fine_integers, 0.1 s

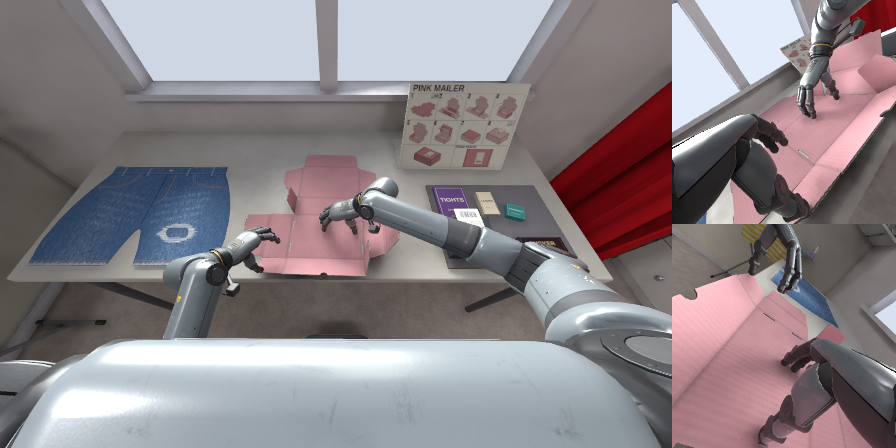R 499 -12 18, 2 1 -100, 20 98 2, 88, tips 17 -5 124, 28 99 125, 6 101 124, -17 100 121. L 389 203 62, 17 -26 -95, -89 37 -26, 77, tips 18 3 123, 27 -90 125, 6 -90 124, -16 -88 121. Base. Camera 112 0 668, 53 0 -85, 0 -100 0
49948,-1212,1753,3070,31086,248,8825,1662,-510,12391,2834,9878,12456,560,10053,12429,-1733,9978,12120,38854,20323,6233,-16920,25984,-5004,7677,1831,332,12297,2749,-8991,12501,560,-8998,12447,-1627,-8795,12089,0,0,0

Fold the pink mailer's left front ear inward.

49719,-1391,142,3004,31307,21,7367,1681,109,12476,2827,9898,12452,560,9956,12583,-1760,9972,12127,39354,20206,4021,-16899,25973,-5069,6177,1699,-252,12396,2753,-8786,12466,560,-8656,12446,-1635,-8540,12089,0,0,0
